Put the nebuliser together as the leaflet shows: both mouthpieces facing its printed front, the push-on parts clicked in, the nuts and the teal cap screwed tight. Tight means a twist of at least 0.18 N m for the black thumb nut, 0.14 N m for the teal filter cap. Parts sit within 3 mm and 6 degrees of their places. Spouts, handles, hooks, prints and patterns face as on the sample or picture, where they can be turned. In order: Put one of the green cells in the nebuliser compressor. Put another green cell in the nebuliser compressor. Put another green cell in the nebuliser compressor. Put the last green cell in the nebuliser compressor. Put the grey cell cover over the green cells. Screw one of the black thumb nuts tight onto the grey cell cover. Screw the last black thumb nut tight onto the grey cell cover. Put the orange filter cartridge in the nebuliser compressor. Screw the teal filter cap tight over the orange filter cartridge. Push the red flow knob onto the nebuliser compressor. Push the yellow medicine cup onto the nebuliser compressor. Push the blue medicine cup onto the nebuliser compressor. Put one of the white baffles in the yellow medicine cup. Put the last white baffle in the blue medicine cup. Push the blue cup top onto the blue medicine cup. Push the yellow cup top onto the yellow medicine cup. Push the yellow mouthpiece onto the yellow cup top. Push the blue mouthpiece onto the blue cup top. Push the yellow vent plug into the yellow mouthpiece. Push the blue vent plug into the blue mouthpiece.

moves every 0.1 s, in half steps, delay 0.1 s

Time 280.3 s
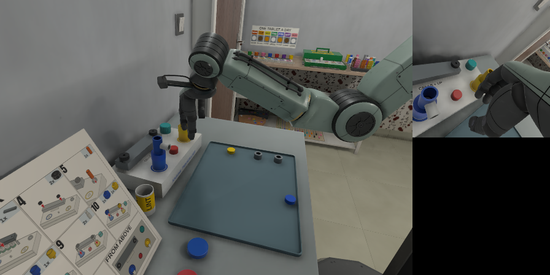C529 R494582414499600500476500597038t520528649i531584650m508585650r487548580e587554381

R576532562500468500500
R574534563500468500500
R574532565500468500500
R574532563500472500500
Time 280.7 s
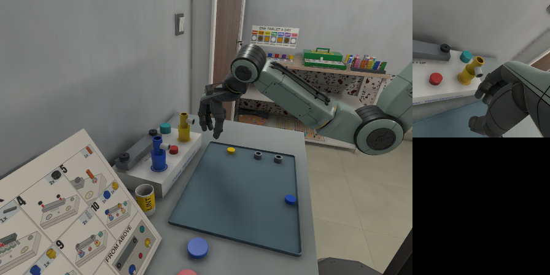C529 R513590430500600500449500586038t520528649i531584650m508585650r487548580e612566387

R568534557500476500500
R559536549502482499500
R539538532502488499500
R519538515500494500500
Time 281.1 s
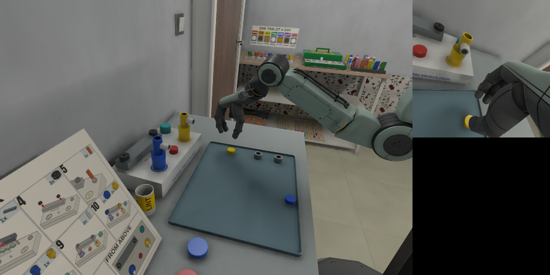C529 R527598442500600500435500576038t520528649i531584650m508585650r487548580e624570388

R506526506500498500500
R501510502
hold
hold
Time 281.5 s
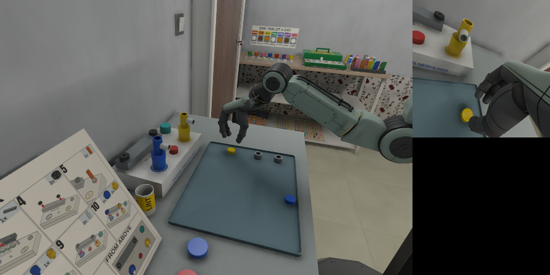C529 R528602443500600500434500575038t520528649i531584650m508585650r487548580e626570387

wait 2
R500498500
R502498499
R502498499
hold
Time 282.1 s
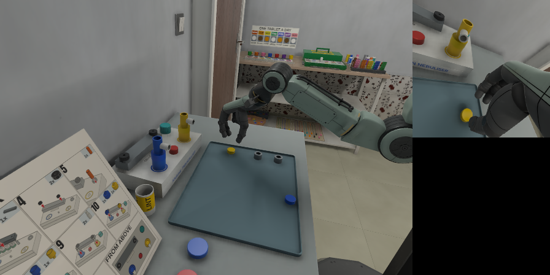C529 R528602443500600500434500575038t520528649i531584650m508585650r487548580e626570387

hold
R498512501
R498526501
R497536499500498500500
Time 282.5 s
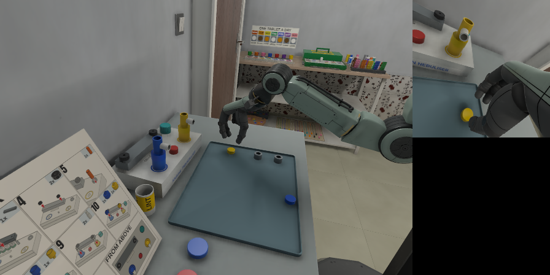C529 R528604443500600500434500575038t520528649i531584650m508585650r487548580e626570387

R497538499
R500538500
R500534500
R500528500
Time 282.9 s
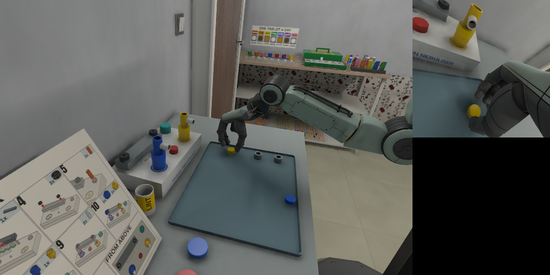C529 R528612443500600500433500574038t520528649i531584650m508585650r487548580e627570386

R500522500
hold
R502502499
hold
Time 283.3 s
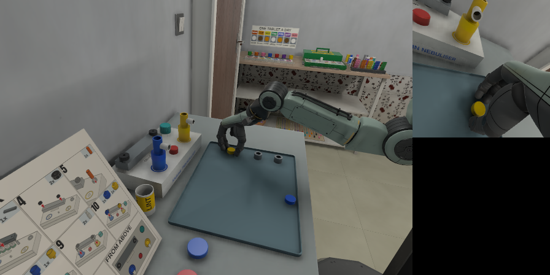C529 R528615443500600500433500574038t520528649i531584650m508585650r487548580e628570386

R500500500
Rt500502500i500498500m500498500
R500500500500502500500t500505500i500494500m500495500
R500500500500504500500t500505500m500495500
Rt500505500i500494500m500495500
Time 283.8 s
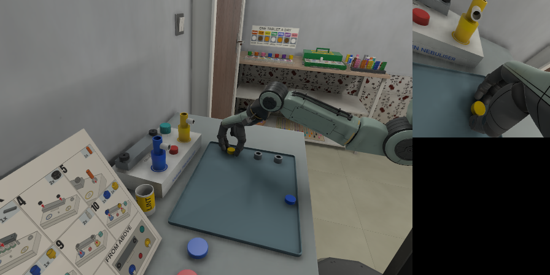C529 R528615443500600500434500575029t520532649i531580650m508581650r487548580e628570386

R500500500500498500500t500504500i500494500m500495500
Rt500504500i500494500m500495500
R500500500t500499500i499499500m500495500
Rm500498500
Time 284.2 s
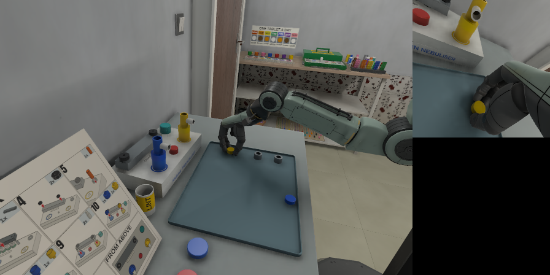C529 R528615443500600500433500575023t520534649i531575651m508576650r487548580e628570386

Rt500506499i499496499m500499499r500500499
R500498500t501511497i500494498m500498498r500500497
R500482500500498500500r500500496
R500460500500494500500t501509498i499494499m500496499r500500496
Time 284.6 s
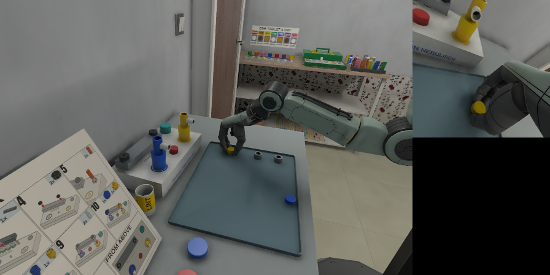C529 R528614443500600500433500574021t520535648i531575650m508575650r487548577e628570386

R496440501500488500500i499494499r500500496
R493428504500480500500r500500497
R482414510499472498500t501510498r500500497
R467406514499464498500t501511497i499494498m500496498r500501497
